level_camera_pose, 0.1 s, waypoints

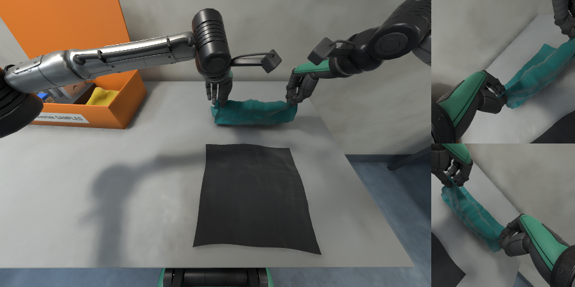R 223 261 343, 1 100 -1, -24 1 97, 0, tips 15 44 122, 18 58 125, 3 55 124, -13 52 121, -27 53 109. L 22 281 360, -2 100 0, -17 0 -99, 0, tips 15 -45 121, 19 -58 125, 4 -56 124, -13 -53 122, -27 -55 110. Base. Head 0 38. Camera 369, 0 80 60, 100 0 0
R556565336501600499476501597000t500500500i500500500m500500500r500500500l500500500 L505570340498600500483500401000t500500500i500500500m500500500r500500500l500500500 B500500500 E500500

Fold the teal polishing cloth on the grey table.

R556568333501600498475502597000t505527485i501480492m501495497l499501500 L506573337498600500483499401000t504476487i501517493m500507497r500499500 E501500
